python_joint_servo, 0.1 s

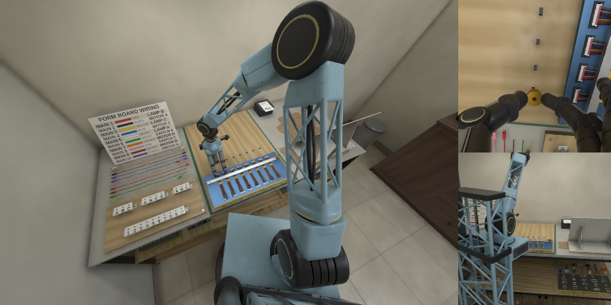R joints -13 36 33 117 -33 35 -143, 507 364 80, 1 1 -100, -85 -52 -1, 19, tips 0 -22 175, 30 99 175, 0 20 178, -30 97 176. Torso joints 488. Base. Head 7 54. Camera 13 212 828, 59 7 -81, 12 -99 0
arm.servo_j([-0.222, 0.629, 0.570, 2.046, -0.578, 0.617, -2.504])
arm.gripper.move(0.019)
arm.move_thumb(0.000, -0.022, 0.175)
arm.move_index(0.030, 0.099, 0.175)
arm.move_middle(0.000, 0.020, 0.178)
arm.move_ring(-0.030, 0.097, 0.176)
torso.move(0.488)
base.move(0.000, 0.000, 0.000)
head.move(0.118, 0.938)

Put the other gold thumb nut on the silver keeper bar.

arm.servo_j([-0.239, 0.594, 0.624, 2.145, -0.628, 0.591, -2.571])
arm.gripper.move(0.004)
arm.move_thumb(0.000, -0.013, 0.173)
arm.move_middle(0.000, 0.007, 0.173)
arm.move_ring(-0.030, 0.096, 0.176)
